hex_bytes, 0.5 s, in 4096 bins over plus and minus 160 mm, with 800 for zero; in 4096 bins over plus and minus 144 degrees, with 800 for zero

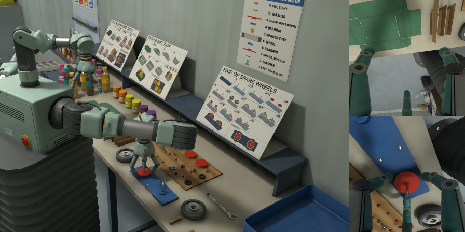R -98 895 1200, 0 100 0, -91 0 42, 68, tips 0 -42 147, 37 21 146, -36 21 146. L -421 674 1599, 0 100 0, 84 0 -54, 142, tips 0 82 147, 71 -41 147, -71 -41 147. Base. Camera 923, 2 46 89, 100 -4 0

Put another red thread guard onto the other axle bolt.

7817ED58680080080084B800800800800800800800800800800800800800800800000800800800800800800800800800800800800
